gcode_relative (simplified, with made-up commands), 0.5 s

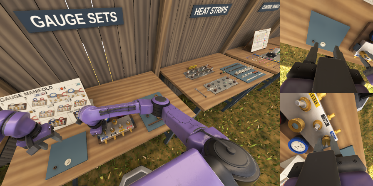R 417 86 67, 0 0 -100, -96 27 0, 26. L 427 305 143, 0 0 -100, 19 -98 0, 50. Base. Camera 124 -32 644, 64 -28 -72, -40 -92 0

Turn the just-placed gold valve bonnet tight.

T1 G91 G1 X-0.3 Y0.3 Z-0.1 A0.0 B0.0 C-34.6 S0.0
